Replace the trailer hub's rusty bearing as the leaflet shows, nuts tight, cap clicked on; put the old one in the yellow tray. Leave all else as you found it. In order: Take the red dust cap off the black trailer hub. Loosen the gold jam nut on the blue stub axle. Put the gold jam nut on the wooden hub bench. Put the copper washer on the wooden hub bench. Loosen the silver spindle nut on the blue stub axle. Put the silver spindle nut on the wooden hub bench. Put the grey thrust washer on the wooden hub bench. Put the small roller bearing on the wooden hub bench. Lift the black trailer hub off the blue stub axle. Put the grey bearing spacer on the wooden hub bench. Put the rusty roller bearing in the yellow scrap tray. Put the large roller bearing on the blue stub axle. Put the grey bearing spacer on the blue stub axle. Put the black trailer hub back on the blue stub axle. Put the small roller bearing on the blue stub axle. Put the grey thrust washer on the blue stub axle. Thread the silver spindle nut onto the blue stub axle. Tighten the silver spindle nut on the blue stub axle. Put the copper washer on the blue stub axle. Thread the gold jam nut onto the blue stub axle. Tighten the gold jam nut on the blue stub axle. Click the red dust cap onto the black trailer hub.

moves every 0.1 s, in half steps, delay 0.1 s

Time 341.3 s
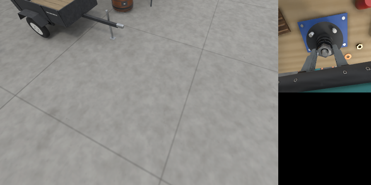C561 R504708999500600500595500470047

R498496498500354500500
R498498500500354500500
R498498500500352498500
R498498499501352498500
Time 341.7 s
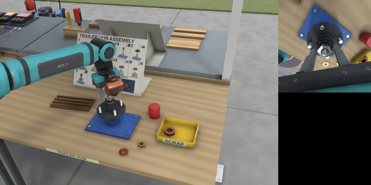C536 R455681488500600500582500558047

R498496499501352498500
R499496498500352500500
R497498499500352500500
R498498499500354500500
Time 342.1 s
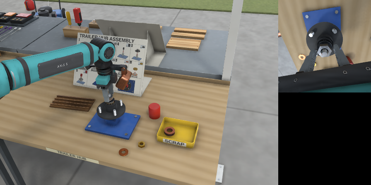C536 R455681488500600500513500599047

R498498498500354500500
R498496498500354498500
R498498499501352498500
R498498499500352500500
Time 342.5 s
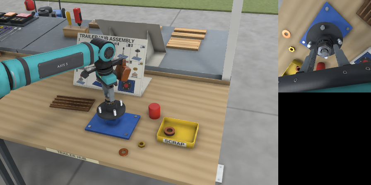C536 R455681488500600500437500578047

R499498499500352500500
R499498498500352500500
R497496499500352500500
R498496498500352500500
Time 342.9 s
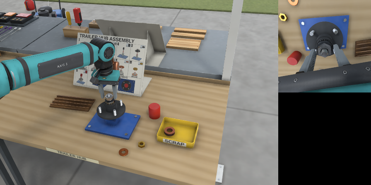C536 R455682488500600500400500507047

R498498498500354500500
R499498498500354500500
R498498499500354500500
R498498499500352500500
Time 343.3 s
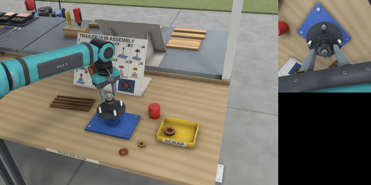C536 R455682488500600500426501432047

R499498499499354501500
R499498498498388501500
hold
R498496500500472500500
